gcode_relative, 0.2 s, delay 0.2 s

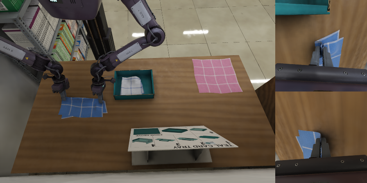R 394 -126 25, 50 1 -87, -87 -3 -50, 2. L 385 110 24, 50 2 -87, 87 3 50, 7. Base. Camera 742 401 871, -46 -7 -88, -11 99 -2

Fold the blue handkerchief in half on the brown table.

T1 G91 G1 X-0.2 Y-0.1 Z1.4 A0.0 B-0.1 C0.9 S4.4
T2 G91 G1 X-4.5 Y-0.4 Z7.5 A0.0 B0.0 C1.2 S6.6
